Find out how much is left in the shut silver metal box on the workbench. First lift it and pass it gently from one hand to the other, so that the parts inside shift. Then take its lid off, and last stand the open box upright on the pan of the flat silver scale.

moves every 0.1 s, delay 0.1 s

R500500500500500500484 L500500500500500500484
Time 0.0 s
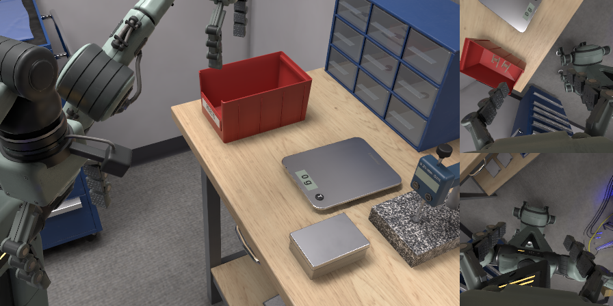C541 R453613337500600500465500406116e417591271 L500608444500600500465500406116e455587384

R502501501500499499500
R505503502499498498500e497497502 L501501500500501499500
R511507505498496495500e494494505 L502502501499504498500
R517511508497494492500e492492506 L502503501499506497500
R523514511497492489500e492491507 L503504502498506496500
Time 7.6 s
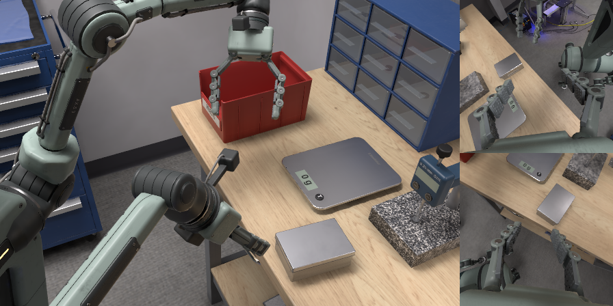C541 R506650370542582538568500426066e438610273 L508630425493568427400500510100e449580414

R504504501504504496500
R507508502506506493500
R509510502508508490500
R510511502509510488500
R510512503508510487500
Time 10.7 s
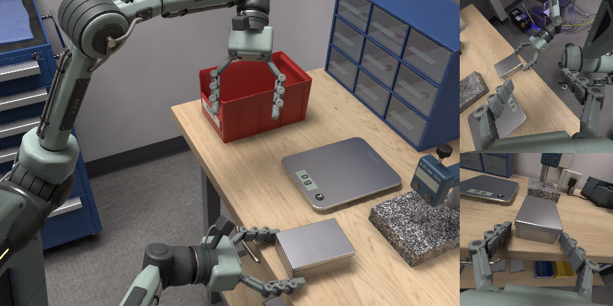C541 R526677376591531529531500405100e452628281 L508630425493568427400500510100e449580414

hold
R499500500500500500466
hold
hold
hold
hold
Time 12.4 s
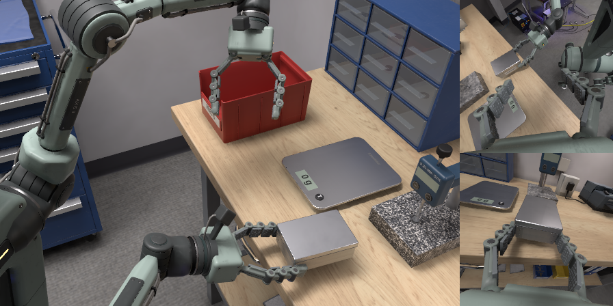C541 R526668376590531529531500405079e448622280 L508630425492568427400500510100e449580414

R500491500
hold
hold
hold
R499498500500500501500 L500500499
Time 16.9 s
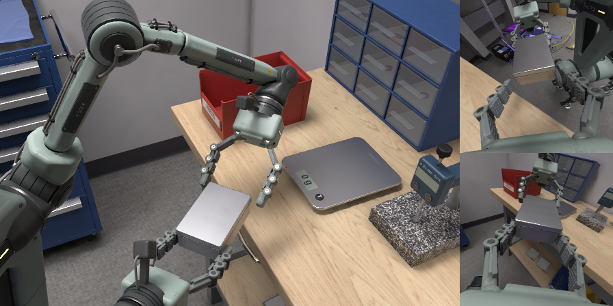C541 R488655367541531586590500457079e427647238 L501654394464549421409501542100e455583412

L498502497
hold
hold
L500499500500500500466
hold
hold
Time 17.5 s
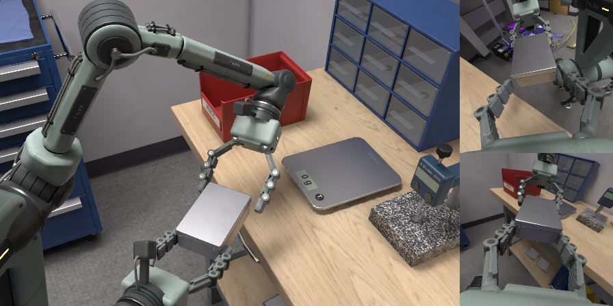C541 R488655367541531586590500457079e427647238 L501654393464549421409501542100e455583411

hold
hold
hold
hold
hold
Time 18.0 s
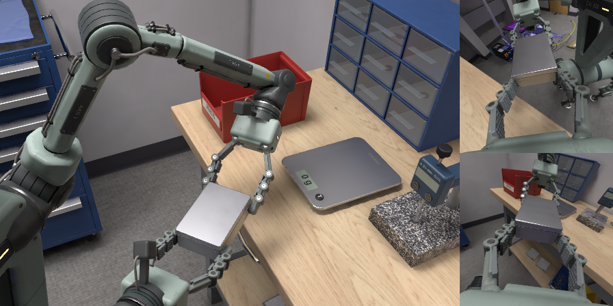C541 R488655367541531586590500457079e427647238 L501654393464549421409501542079e455583411

hold
hold
R500499500500500500521
hold
hold
hold
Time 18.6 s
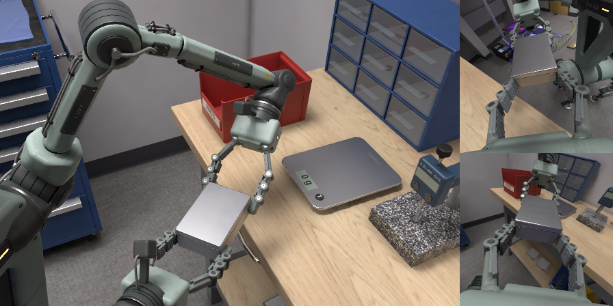C541 R488654367541531586590500457083e427647238 L501654393464549421409501542079e455583411

R500501500
R500501500
L500500500
hold
R501499501499500501500
R501498504497500502500
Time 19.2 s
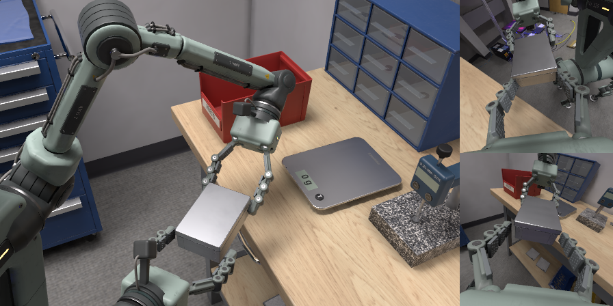C541 R488654367541532586590500457100e427647238 L501654393464549421409501542079e455583411

R503495508493500503500
R506492512489500505500
R508489516486500506500
R508488518484500507500e523472533
R507488517484500507500e525482536
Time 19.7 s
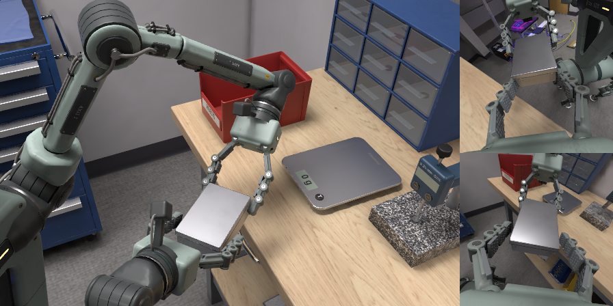C541 R492650374536553577590500457100e436635250 L501654393464549421409501542079e455583411

R507489516485500506500e526490538
R506491513488500505500e522495534
R504493509492500504500e515499524
R502496505496500502500e509502514
hold
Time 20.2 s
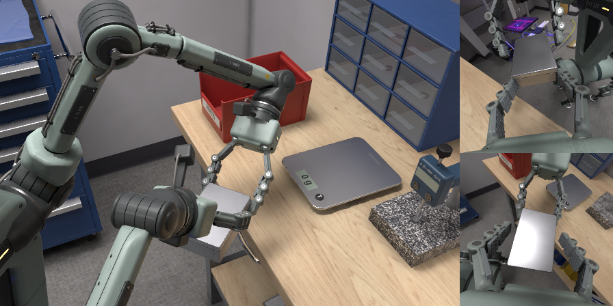C541 R494645380530570565591500458100e446632266 L501654393464549421409501542079e455583411

hold
hold
R500500500500501500466
hold
R500500500
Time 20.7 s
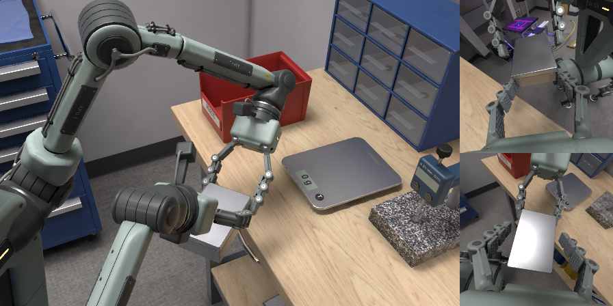C541 R494645380531570564590499457100e446632266 L501654393464549421409501542079e455583411

hold
hold
hold
hold
hold
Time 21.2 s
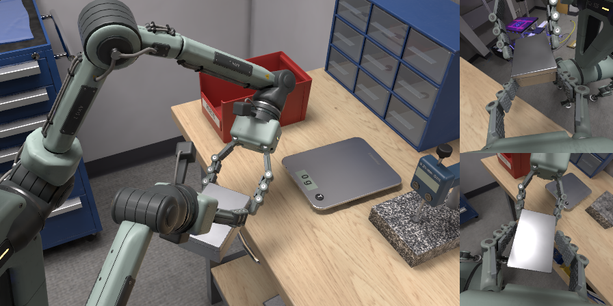C541 R494645380531570564590499457082e446632266 L501654393464549421409501542079e455583411

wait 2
R500499500
R500496500
R500492500e502501503
R499487500e503503504
R499482500e505504507
R500477500e507504511
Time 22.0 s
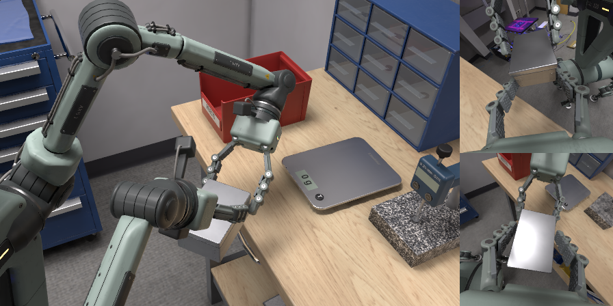C541 R494641380531570564590499457082e448633268 L501654393464549421409501542079e455583411

R500479500e507503511
R500485500e505503508
R501491500e503502505
hold
hold
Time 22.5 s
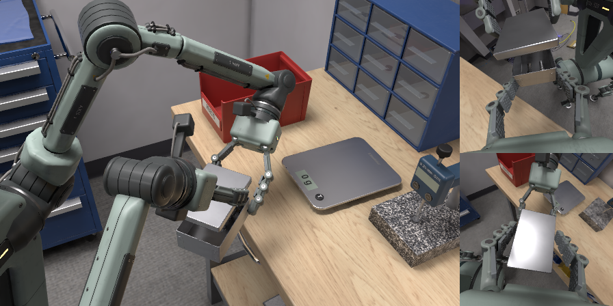C541 R494633380531570564590499457082e450634272 L501654393464549421409501542079e455583411

hold
R502501498500501500500 L501499501499498500500
R506501496500503500500 L504499503499495500500
R511501493500506500500 L507500505500491500500
R515501491500508500500 L509500507500488500500
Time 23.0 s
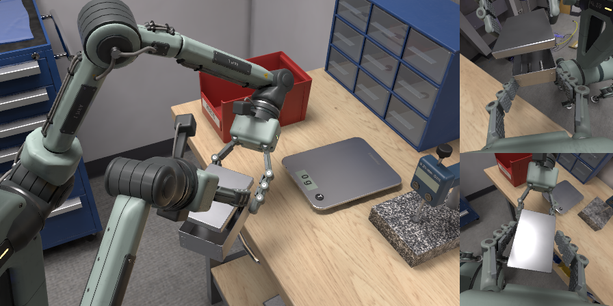C541 R496633379533570563589499454082e450634271 L502654394468549419407501537079e454582412

R519502488500510500500 L511500509500484500500
R522503486500512500500 L514500511500482501500
R523503485500512500500 L515500511500481501500
R523502485500512500500 L514501511500481500500e499499489
R523503485499513500500 L514500511499481500500e499499486
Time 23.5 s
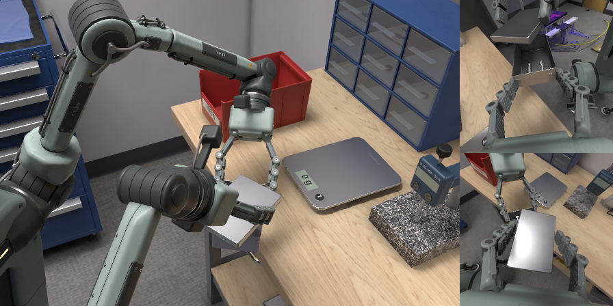C541 R507635372545570556578500437082e448632270 L509654399495549413400500505079e451581410

R523503484499513500500 L514500511500482500500
R523504486500512500500 L514500512500482500500e496498491
R523505487500512500500 L514500511500481500500e501501482
R524509489500512500500 L514501511500481500500e501501482
R525511492500513500500 L514501512500481500500e498500486
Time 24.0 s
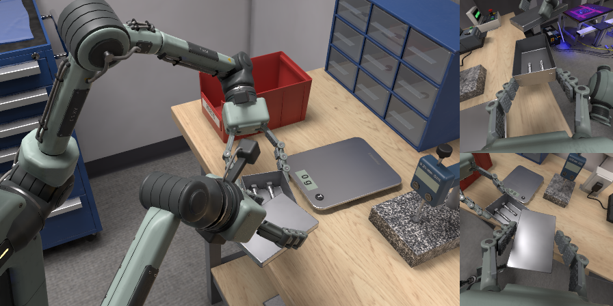C541 R520637364556571543561500421082e448630271 L517655405527549417405500469079e451580403

R526515495500513500500 L514500512499481500500e502504480
R527517496500512499500 L514500511499482500500e504505477
R527518496500512499500 L515500511500482500500
R526518497500512500500 L514500512500481500500
R526518497500512500500 L513500513500481499500
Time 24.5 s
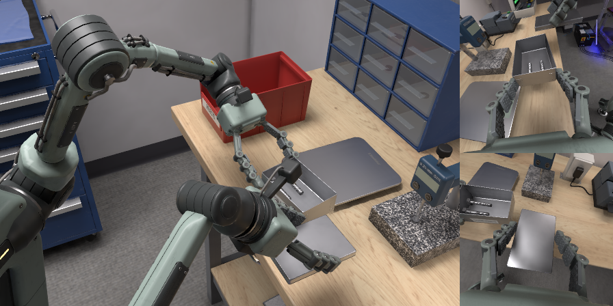C541 R535646361564571529541500409082e451631278 L525655412555548431422500438079e450582392

R527518496500512499500 L514500512500481499500
R526519497500512499500 L514500512500481500500
R524519497500511500500 L513500512500482500500
R521520497500510500500 L513501512500482500500
R518522497500508499500 L514501512500481500500
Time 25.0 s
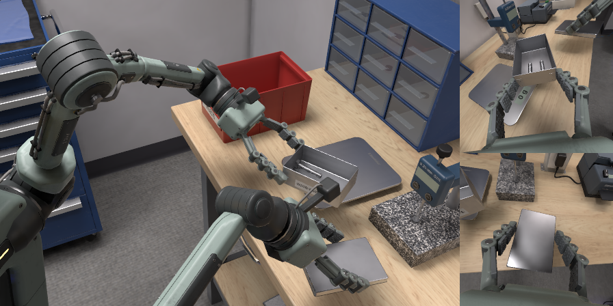C541 R549656360569571514520500402082e455634288 L532655419576548455449500414079e449584382

R514523497500506499500 L514500512500481499500e493503482
R511523497500504500500 L513500512500481499500e491502484
R509523497500504500500 L512500513500481500500
R507523497500503500500 L513502513500482500500
R506520497500503500500 L515507514500484499500
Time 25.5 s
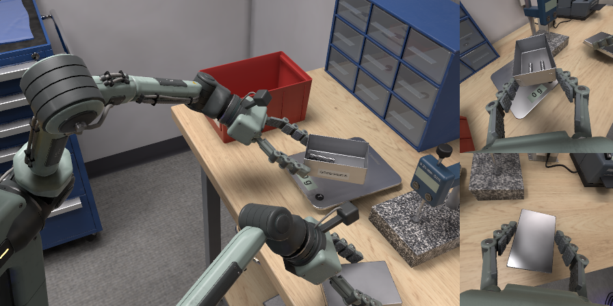C541 R556669358571571507509500400082e457639291 L540656426586548485483500401079e447587371

R505517498 L516511515500485499500
R503512499 L516515515500488500500
R500508500 L515516512500492500500
R500505500 L511514510500495500500
L507509507500497499500
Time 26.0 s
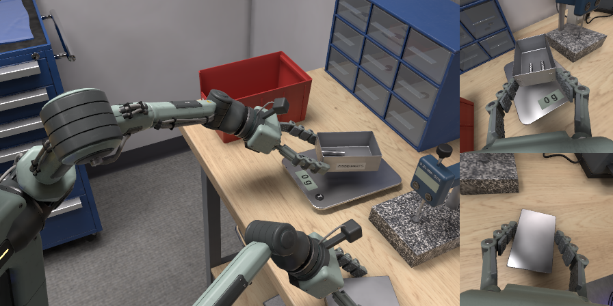C541 R558676357571570505508499400083e458642291 L548664434588548505505500400079e455594367

R500505500 L503504503
L501501501501499500500
hold
L500500499500500500500
hold
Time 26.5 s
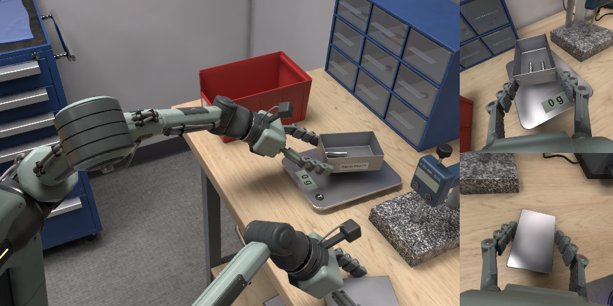C541 R558676357571570505508499400083e458642291 L549665435588548507508500400079e456595367

L501500500
R500501500500500500500
hold
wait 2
R500500500
hold
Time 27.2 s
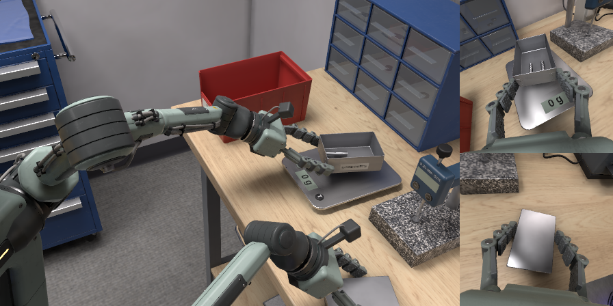C541 R558676357571570505508499400082e458642291 L549665435588548507508500400079e456595367

hold
hold
R500500500500500500517
hold
hold
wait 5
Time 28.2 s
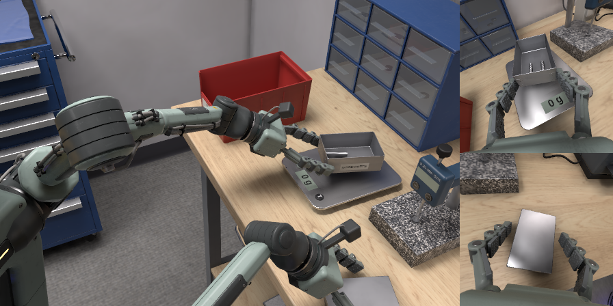C541 R558676357571570505508499400100e458642291 L549665435588548507508500400079e456595367

R500499500
R498496500 L500502500
R496491500501500501500 L500506500
R494479500 L501510500
R493468499 L502513501
R494462499 L501512501
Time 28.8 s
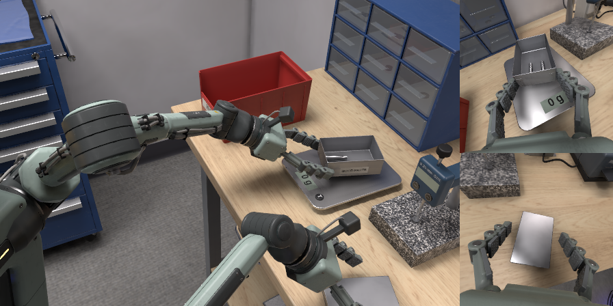C541 R556667357571570506508500400100e457637291 L550669435588548507508500400079e459598367

R495462499 L500509500
R497470500 L500505500
R499480500 L500503500
R501491501
R501498501
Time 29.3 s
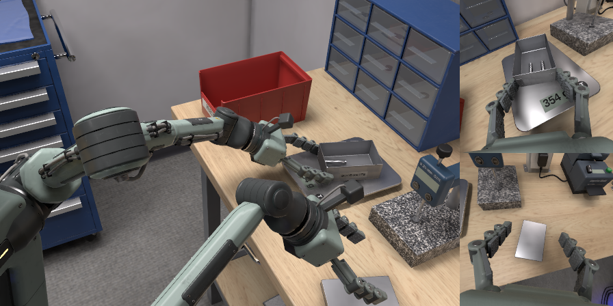C541 R555653357570571506508500400100e455630293 L550672435588547507508500400079e461599367

hold
hold
hold
L500500500500500500500
hold
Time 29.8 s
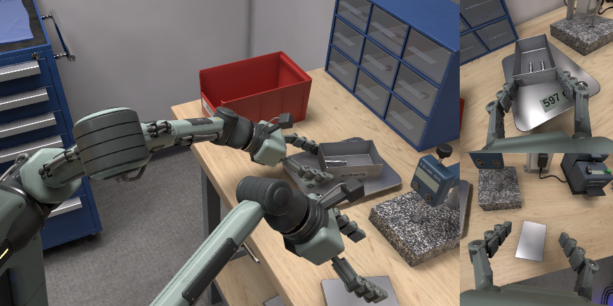C541 R555653357571571506508500400100e455631293 L550672435588547507508500400079e461599367

hold
hold
hold
L500500500500500500521
hold
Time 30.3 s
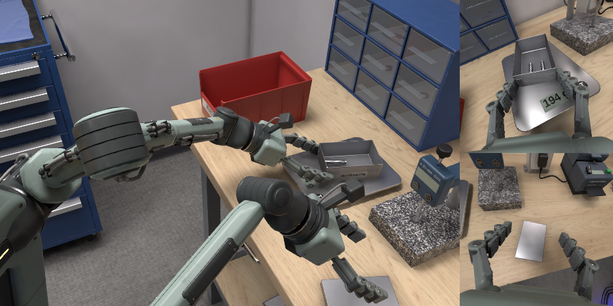C541 R555653357571571506508500400100e455631293 L550672435588547507508500400079e461599367

hold
hold
hold
hold
L500499500
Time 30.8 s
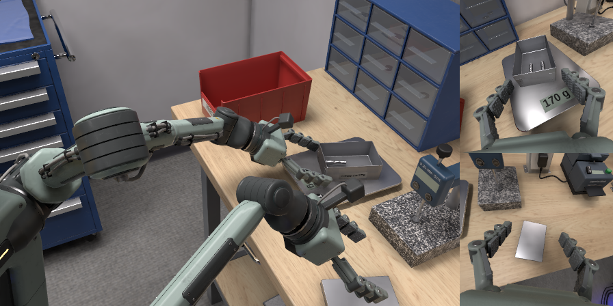C541 R555653357571571506508500400100e455631293 L550672435588547507508500400100e461599367

L500495500
L499487500
L498475500
L497466500
L497460500
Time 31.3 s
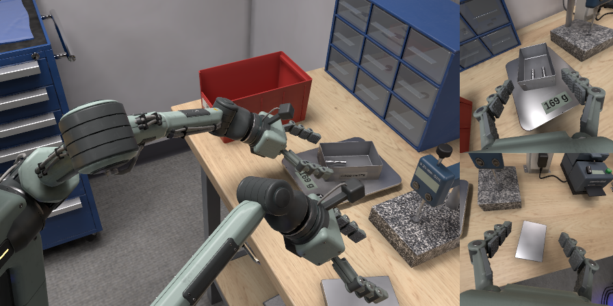C541 R555653357571571506508500400100e455631293 L549662435588547507508500400100e455594367

L498463499e477483504
L499473500
L500484500
hold
L500499500
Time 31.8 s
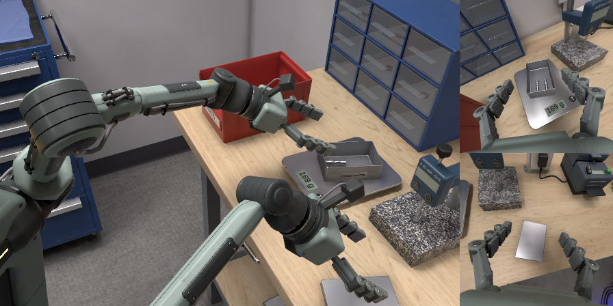C541 R555653357571571506508500400100e455630293 L549649435588547507508500400100e447589367

hold
L500500500
hold
hold
hold
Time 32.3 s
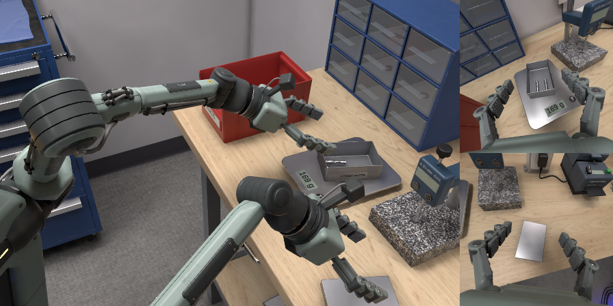C541 R555653357571571506508500400100e455630293 L549649435588547507508500400100e447589367

hold
hold
hold
hold
hold
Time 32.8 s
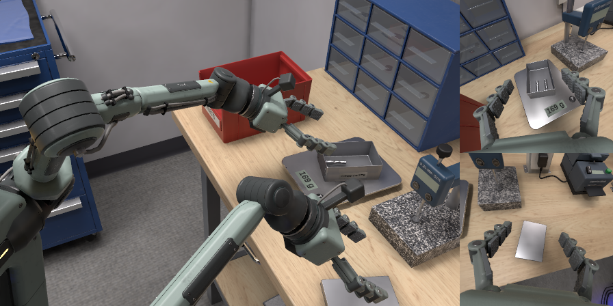C541 R555653357571571506508500400100e455630293 L549649435588547507508500400100e447589367

done
